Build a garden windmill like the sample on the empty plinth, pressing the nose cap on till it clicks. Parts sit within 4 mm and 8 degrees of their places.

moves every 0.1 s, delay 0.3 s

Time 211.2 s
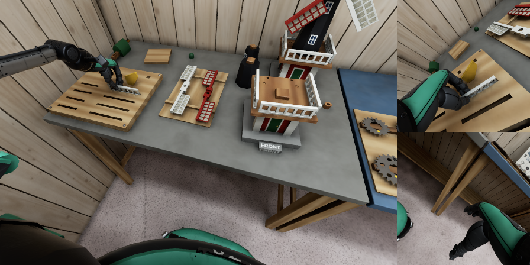C555 R612663214500600500529500596096t515488623i521606624m504606625r487607622l472604602e546574154 L416610390500600502472502404004t515463625i524445626m507444625r490460565l479461558e387541288 E517549

L528472496i498506498r500500497l500500498
L539472494499499500500
L545473493r500499497l500499498
L547474493500499500500
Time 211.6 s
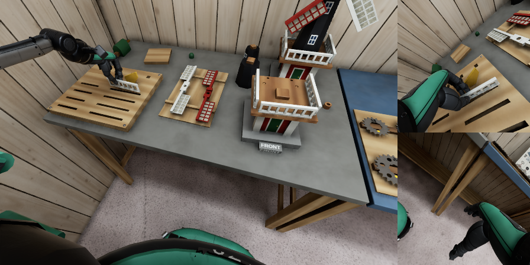C555 R612663214500600500529500596096t515488623i521606624m504606625r487607622l472604602e546574154 L418604390500600502472502404004t515463625i525445626m506444626r491460561l480461555e386539287 E517549

L549476493
L549477492500499500500r499499499l500499499e512497516
L550478492e514497517
L550479493500499500500e517498519
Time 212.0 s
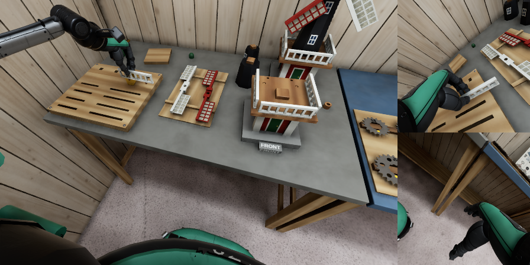C555 R612663214500600500529500596096t515488623i521606624m504606625r487607622l472604602e546574154 L437591387500600502473502404004t515463625i524445626m506444626r491460558l479460552e387538290 E517549

L550481492499499500500r500499499l500499499e520498521
L550482492499499500500e523499522
L551482492e525498522
L551482492500499500500r500498499e529496523
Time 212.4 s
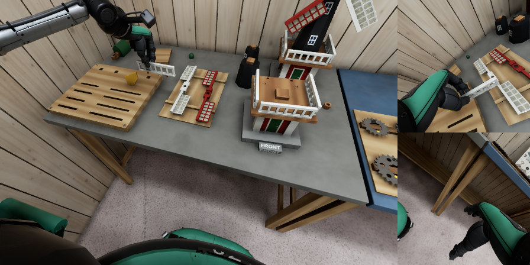C555 R612663214500600500529500596096t515488623i521606624m504606625r487607622l472604602e546575154 L458582384500600502474502403004t515463625i524445626m506444626r490459557l479459552e393537297 E517549

L551483492e531496522
L551484492500499500500e534495521
L552484492e535494519
L552486492500499500500
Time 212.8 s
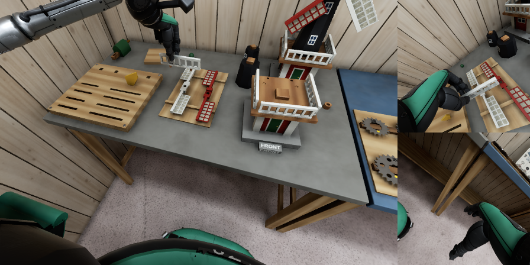C555 R612663214500600500529500596096t515488623i521606624m504606625r487607622l472604602e546575154 L477575381501600501475501403004t515463625i524445626m506444626r490458556l478458551e404536306 E517549

L552487492
L552487492501499499500
L552489492501499499500
L553491491500499500500e548491508
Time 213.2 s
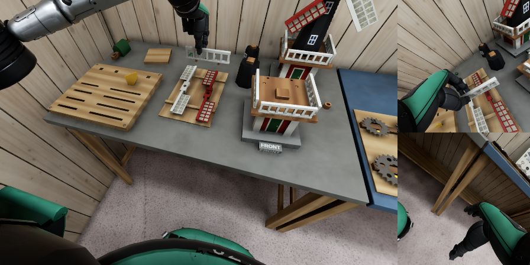C555 R612663214500600500529500596096t515488623i521606624m504606625r487607622l472604602e546574154 L499568377500600501476501403004t515463625i524445626m506444626r490457556l478458551e420534315 E517549

L553493491500499500500e549490505
L553494492e549492501
L552500492501499500500e549496497
L550503492e549497494
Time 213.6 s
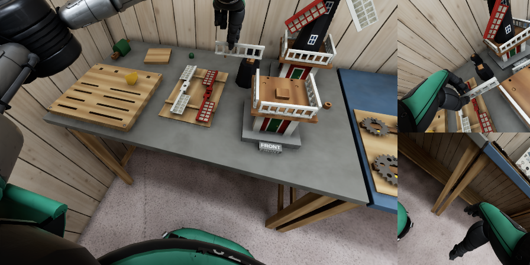C555 R612663214500600500529500596096t515488623i521606624m504606625r487607622l472604602e546574154 L524563373501600501478501402004t515463625i524445626m506444626r490457556l478458551e439531320 E517549

L542511493500499500500
L532517495
L520523497
L510525499501500499500
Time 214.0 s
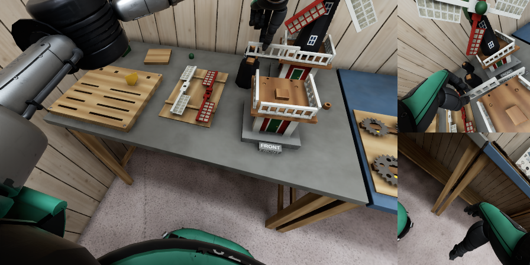C555 R612663214500600500529500596096t515488623i521606624m504606625r487607622l472604602e546575154 L543563370500600501479501402004t515463625i524445626m506444626r490457556l478458551e460529319 E517549

L503523500
L501518500t502490497i498507497
L500511500
hold
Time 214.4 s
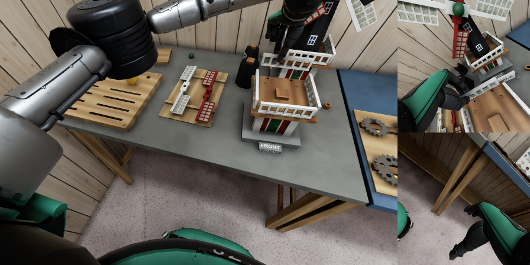C555 R612663214500600500529500596096t515488623i521606624m504606625r487607622l472604602e545575154 L556572369500600501480501402004t515463625i524445626m506444626r490457556l478458551e469533316 E517549

hold
hold
L499500500500498500500
L500501500499497501500
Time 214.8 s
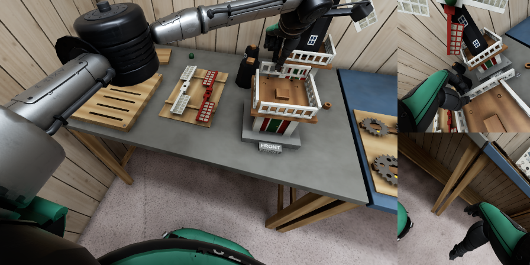C555 R612663214500600500529500596096t515488623i521606624m504606625r487607622l472604602e546575154 L556577369501600501480501402004t515463625i524445626m506444626r490457556l478458551e469535316 E517549

L500502500499496501500
L500502501499496501500
L500503500
L500503500
L500503500
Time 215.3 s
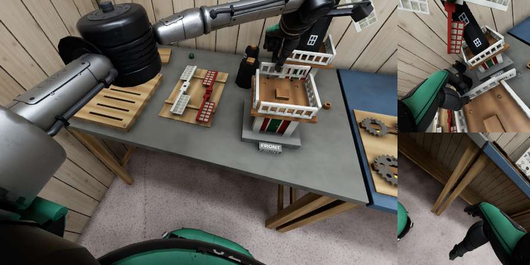C555 R612663214500600500529500596096t515488623i521606624m504606625r487607622l472604602e546575154 L556577369500600500484500401004t515463625i524445626m506444626r490457556l478458551e471535316 E517549

L500503500
L500504500
L500504500
L500503500
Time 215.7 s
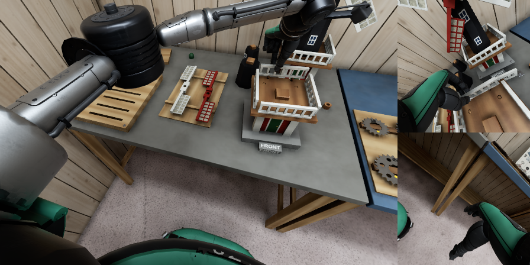C555 R612663214500600500529500596096t515488623i521606624m504606625r487607622l472604602e546575154 L556579369499600500486500401004t515463625i524445626m506444626r490457556l478458551e472536316 E517549

hold
hold
hold
L499501500
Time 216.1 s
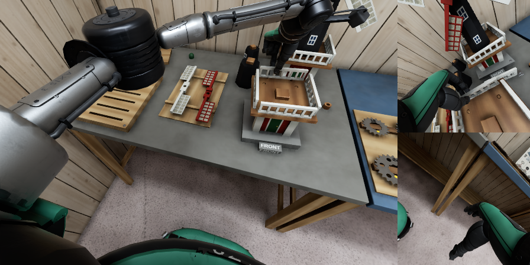C555 R612663214500600500529500596096t515488623i521606624m504606625r487607622l472604602e546575154 L556581369499600500486500401004t515463625i524445626m506444626r490457556l478458551e472537315 E517549

L499502500t502492498i499505499
Lt501497499i500502499m500501499
Lt500501500i500499500m500499500
Lt500501500m500498500
Lt500502500i500498500m500498500
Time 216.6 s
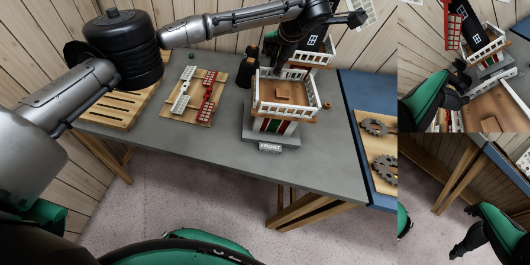C555 R612663214500600500529500596096t515488623i521606624m504606625r487607622l472604602e546575154 L556581369499600500486500401004t515463625i524445626m506444626r490457556l478458551e472537316 E517549

Lt500502500i500498500m500497500
Lt500505500i500493500m500495500r500501501l500501501
Lt500505500i499492500m500494500r500501502
Li499494500m500496500r500502506l500502505
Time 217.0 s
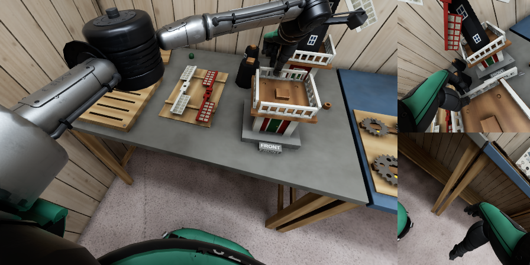C555 R612663214500600500529500596096t515488623i521606624m504606625r487607622l472604602e546575154 L556581369499600500486500401008t515466625i524443626m506442625r490457556l478458551e472537316 E517549

Lr500501504l500501504
Lr500502506l501502504
Lr500501505l501502503
L500499500t500497499i500502499m500501499r500501505l501500504
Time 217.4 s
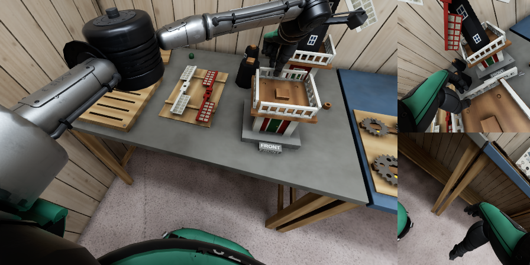C555 R612663214500600500529500596096t515488623i521606624m504606625r487607622l472604602e546575154 L556581369499600500486500401020t515471625i523435626m506436626r490459560l478460554e472537316 E517549

L500493500t500498500m500502500r500500502l500500502
L500485500t500498500i500502500e501490501
L500479500l500500501
L500477500
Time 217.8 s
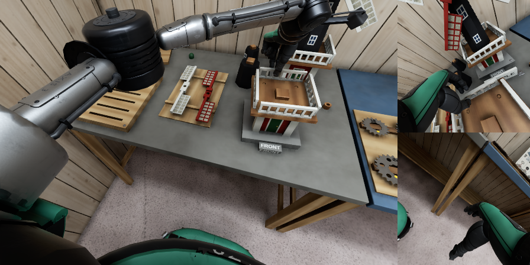C555 R612663214500600500529500596096t515488623i521606624m504606625r487607622l472604602e546575154 L556581369499600500486500401020t515470625i523436626m506436625r490460565l479462558e472537316 E517549

L501479500
L500484499
L500491499
hold
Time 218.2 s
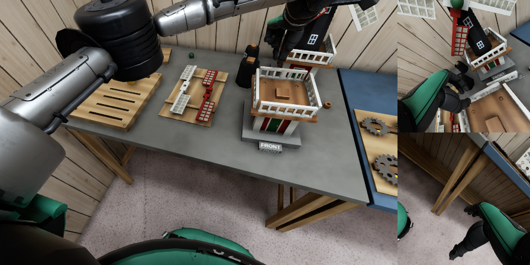C555 R612663214500600500529500596096t515488623i521606624m504606625r487607622l472604602e546574154 L556572369500600500486500401016t515469625i523438626m506438626r490460566l479461560e472532316 E517549

hold
hold
B500501498
B502503490
B504507478
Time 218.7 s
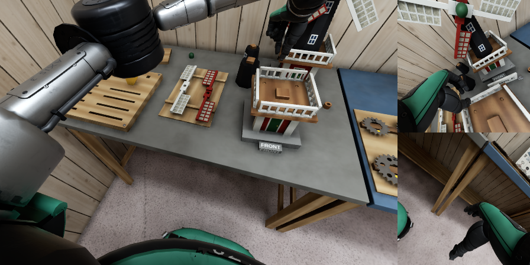C555 R612663214500600500529500596096t515488623i521606624m504606625r487607622l472604602e546574154 L556569368499600500486500401016t515469625i523438626m506438626r490460566l479461560e472531315 E517549

B506511466
B508514456
B511517446
B512520437
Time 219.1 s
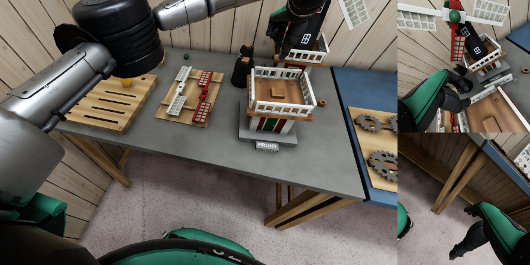C555 R612663214500600500529500596096t515488623i521606624m504606625r487607622l472604602e545574154 L556569369499600500486500401016t515469625i523438626m506438626r490460566l479461560e472531316 E517549

B513522430
B514524425
B516525421
B516525419
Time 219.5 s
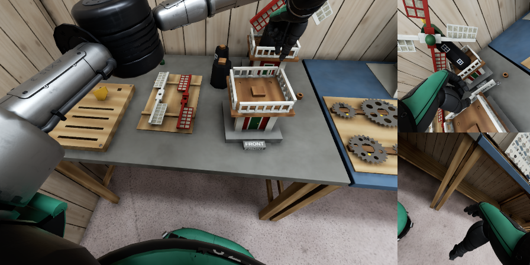C555 R612663214500600500529500596096t515488623i521606624m504606625r487607622l472604602e548574154 L556569368499600500486500401016t515469625i523438626m506438626r490460566l479461560e471531314 E517549

B516525419
B515525422
B515523426
B513521431
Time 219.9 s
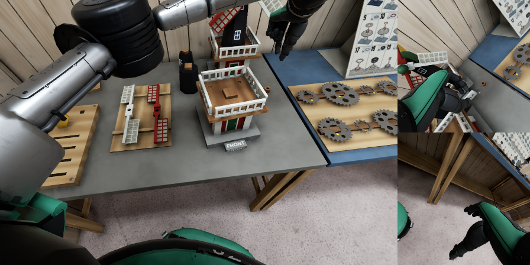C555 R612663214500600500529500596096t515488623i521606624m504606625r487607622l472604602e546574154 L556569368499600500486500401016t515469625i523438626m506438626r490460566l479461560e473531315 E517549

B512519438
B510517447
B508514457
L500500500 B506511468
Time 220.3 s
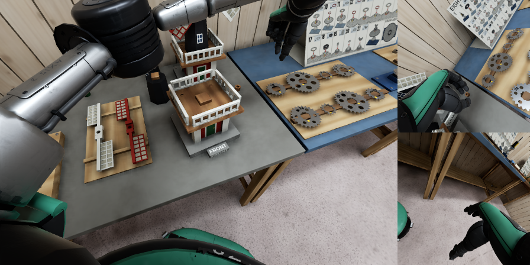C555 R612663214500600500529500596096t515488623i521606624m504606625r487607622l472604602e546574154 L556569368499600500486500401016t515469625i523438626m506438626r490460566l479461560e473531315 E517549

B504507479
hold
hold
hold
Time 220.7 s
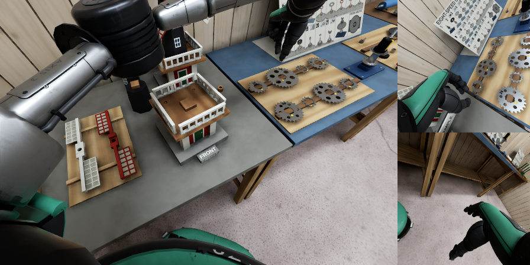C555 R612663214500600500529500596096t515488623i521606624m504606625r487607622l472604602e547574154 L556569368499600500486500401016t515469625i523438626m506438626r490460566l479461560e472531315 E517549

hold
hold
L496488498500501500500t500502500i500498500m500498500
L491475495501504500500t500508500i500493500m500493500
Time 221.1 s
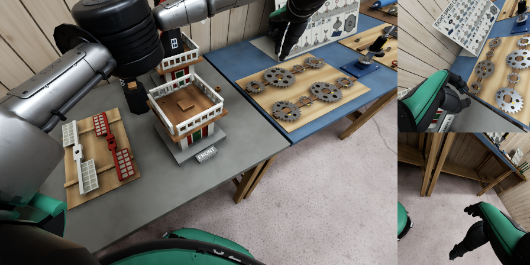C555 R612663214500600500529500596096t515488623i521606624m504606625r487607622l472604602e545574154 L556569369499600500486500401016t515469625i523438626m506438626r490460566l479461560e472531316 E517549

L482466490502510501500t500513500i500487500m500487500
L473466487502515501500t500516500i500484500m500484500
L466470486501517501500t500518500i500483500m500483500
L463475487501519502500t500518500i500483500m500483500
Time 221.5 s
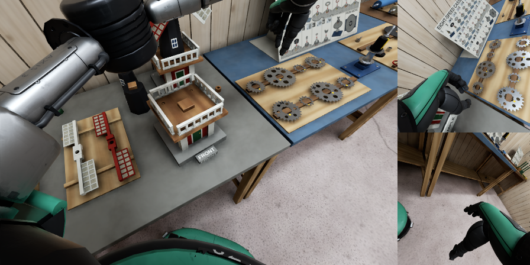C555 R612663214500600500529500596096t515488623i521606624m504606625r487607622l472604602e545574154 L554562367499600501481501402025t515473625i523433626m506433626r490460566l479461560e470529316 E517549

L460481488501520502500t500518500i500482500m500482500e449496502
L458486489501520501500t500513499i500487499
L456490490500519501500
L454495491500519502500
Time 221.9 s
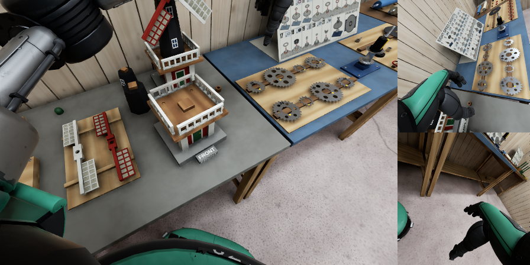C555 R612663214500600500529500596096t515488623i521606624m504606625r487607622l472604602e546574154 L542551362498600504460503408063t515492625i523414626m506414626r490460566l479461560e452526320 E517549

L453498492500520501500m500499500
L452502493500520501500
L451505495499520501500
L451508496499519501500
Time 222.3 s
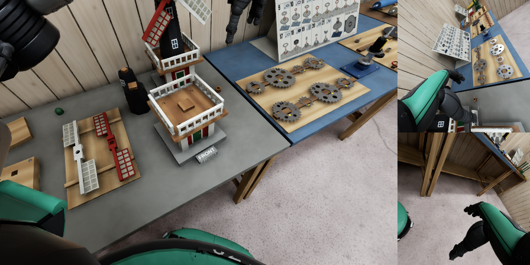C555 R612663214500600500529500596096t515488623i521606624m504606625r487607622l472604602e546575154 L521547358498600508434504425088t515504624i523401625m506402626r490460566l479461560e430528318 E517549

L452511497499519501500
L452513498498520501500e463506475
L452515500498520500500e468504475
L451517502498520500500
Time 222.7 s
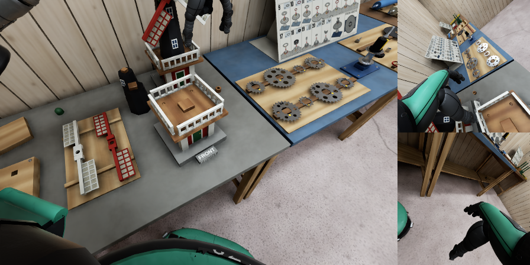C555 R612663214500600500529500596096t515488623i521606624m504606625r487607622l472604602e546575154 L501549356499600509416504447088t515505624i523401625m506402626r490460566l479461560e410533310 E517549

L451520503498519501500
L452522504498519501500
L453524506498519500500
L454526508498520500500
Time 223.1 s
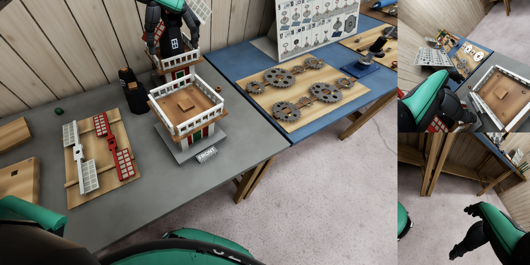C555 R612663214500600500529500596096t515488623i521606624m504606625r487607622l472604602e546574154 L480556356501600508404503473088t515505624i523401625m506402626r490460566l479461560e396535300 E517549

L454528510498520501500
L455529511498519501500
L457531514498519501500
L461533518498519501500
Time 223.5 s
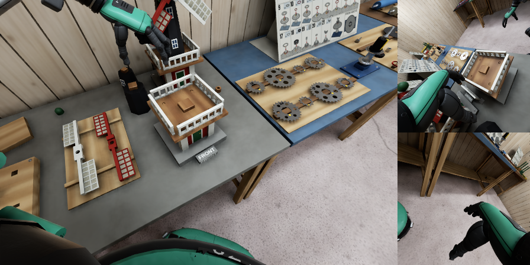C555 R612663214500600500529500596096t515488623i521606624m504606625r487607622l472604602e546574154 L463565358502600506400502497088t515505624i523401625m506402626r490460566l479461560e390537293 E517549

L468533522498517502500e520508521
L476532524498515502500e526507525
L488528523499511501500
L498526520500506501500
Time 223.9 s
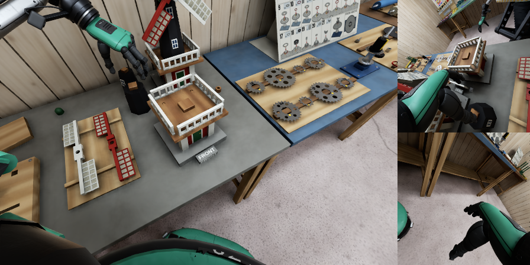C555 R612663214500600500529500596096t515488623i521606624m504606625r487607622l472604602e546574154 L443580365503600503404502527088t515505624i523401625m506402626r490460566l479461560e392541295 E517549

L503525513
L503524506501501502500
L501522502
L500519501
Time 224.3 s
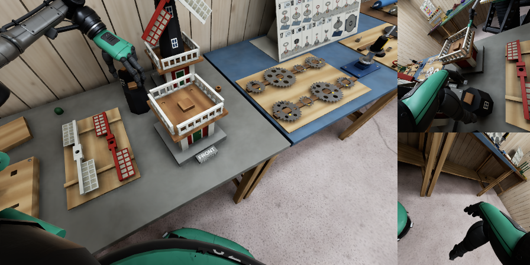C555 R612663214500600500529500596096t515488623i521606624m504606625r487607622l472604602e546574154 L438591373502600501408502540088t515505624i523401625m506402626r490460566l479461560e403544304 E517549

L500512500500500500500
hold
hold
hold
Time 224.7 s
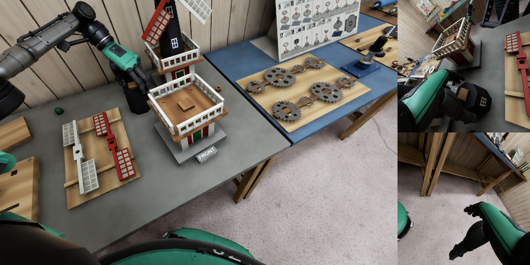C555 R612663214500600500529500596096t515488623i521606624m504606625r487607622l472604602e546574154 L439600374501600501409500540088t515505624i523401625m506402626r490460566l479461560e406547306 E517549

hold
L500500500
L501500500
hold
L501500500
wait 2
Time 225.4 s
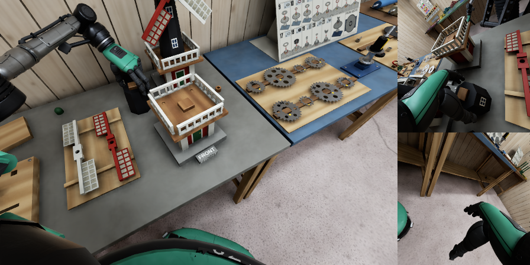C555 R612663214500600500529500596096t515488623i521606624m504606625r487607622l472604602e546574154 L439601374501600501408500540088t515505624i523401625m506402626r490460566l479461560e406548306 E517549

hold
L500503500t500498501i500502501
L500506500t500491501i500505501m500503500l500500499
L500505500t500497500i500503500m500501499l501500500
Lt500497500i500504500m500504500
Lt500498500i500503500m500505500
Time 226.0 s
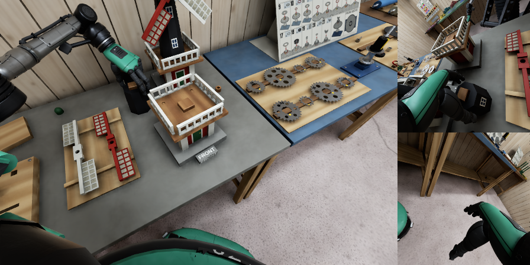C555 R612663214500600500529500596096t515488623i521606624m504606625r487607622l472604602e546574154 L439601374501600501408500540088t515505624i523401625m506402626r490460566l479461560e406548306 E517549

Lt500496500i500504500m500505500
Li500504500m500505500
Lt500497500i500504500m500505500
Lt500497500i501504500m500505500
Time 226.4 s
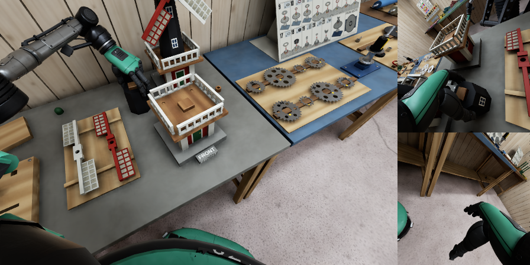C555 R612663214500600500529500596096t515488623i521606624m504606625r487607622l472604602e546574154 L439603374501600501408500540078t515499625i523407626m506406625r491460566l479461560e407548306 E517549

Li500504500m500505500
Lt500500499i501500500m500501500
Lt501488500i499505500m500506499r500500499l500499499
Lt501476499i499510500m500510499r500500497l500500497
L500498500t502470497i499514500m500514498
L500490500r500500497l500500497
L500478500t502471496i499516499m500516497r500500497
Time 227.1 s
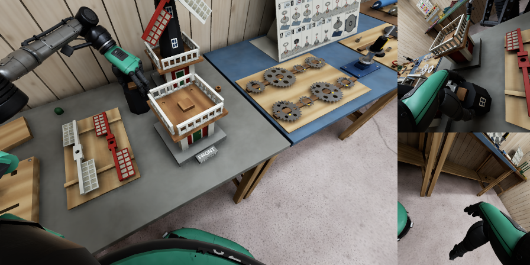C555 R612663214500600500529500596096t515488623i521606624m504606625r487607622l472604602e546574154 L439603374501600501408500540068t515495624i524412626m506412625r491460565l479461559e407548306 E517549

L501463499500498500500l501499498
L501452499500495500500r499500497l501499498e491483497
L503451498500490500500l500499498e487483493
L504456497500484500500r500499497l500500498e483486489
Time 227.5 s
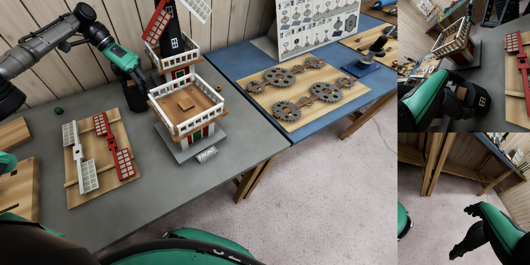C555 R612663214500600500529500596096t515488623i521606624m504606625r487607622l472604602e546574154 L439599374501600501408500540065t515493625i524413626m506412625r491460562l479461556e406547306 E517549

L506463495500481500500l500500498e482491487
L507465494500481500500e483490486
L510468493500481499500
L511469492500480499500r499499499l500499499
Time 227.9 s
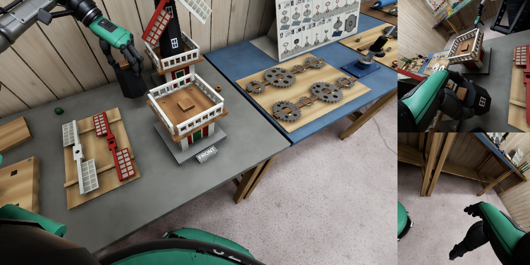C555 R612663214500600500529500596096t515488623i521606624m504606625r487607622l472604602e546574154 L440580373501600501404500527065t515493625i524413626m506413625r490460559l479460553e400541303 E517549

L513470490500480500500
L515471490500481500500
L517473488500481499500r500498499l500499499
L518474487500480499500
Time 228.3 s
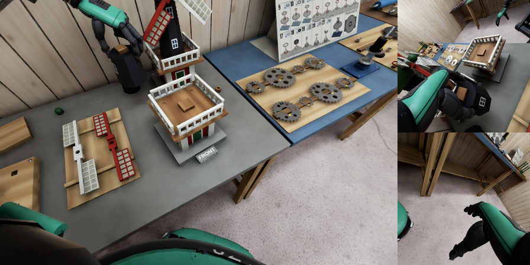C555 R612663214500600500529500596096t515488623i521606624m504606625r487607622l472604602e546574154 L444566371501600501400501499065t515493625i524413626m506413625r490459557l479460552e394537297 E517549

L519475486500480500500
L521478485500481500500
L522480484500481499500
L523482483500481499500
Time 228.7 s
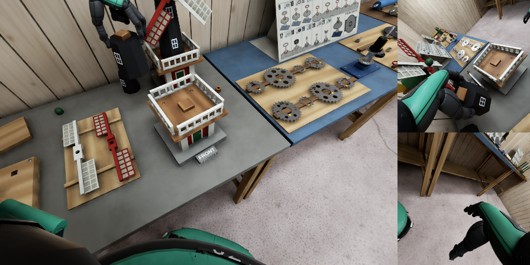C555 R612663214500600500529500596096t515488623i521606624m504606625r487607622l472604602e546574154 L451555366501600501404501470065t515493625i524413626m506413625r490457556l478458551e389534292 E517549

L525485483500481500500
L526487482500481500500
L526490482499480500500
L527492481500480499500e506494508
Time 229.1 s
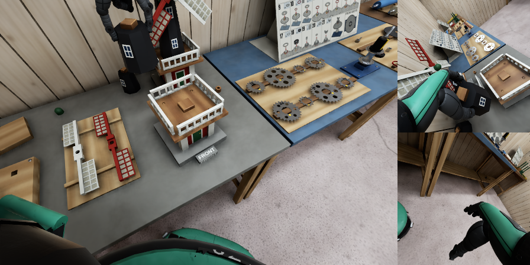C555 R612663214500600500529500596096t515488623i521606624m504606625r487607622l472604602e546574154 L460547359501600502416502445065t515493625i524413626m506413625r490457556l478458550e387532290 E517549

L527497481500481500500
L527501481500481500500
L526506482499480500500
L525511482500480500500
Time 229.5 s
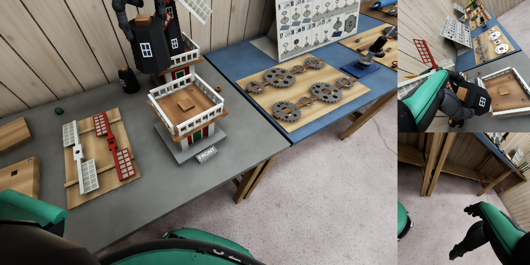C555 R612663214500600500529500596096t515488623i521606624m504606625r487607622l472604602e546574154 L469543353501600501433501426065t515493625i524413626m506413625r490457556l478458550e389530292 E517549

L522518484500481500500
L519525486500482500500
L514532490499486500500
L508534494500491500500
